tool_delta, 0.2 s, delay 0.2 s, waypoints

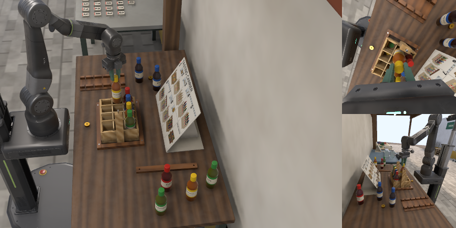R -229 1242 1482, 0 100 0, 75 0 66, 25. Base. Camera 1500, 3 71 70, 100 -4 0

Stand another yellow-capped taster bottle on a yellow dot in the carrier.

R499500541499500499475 B501500500
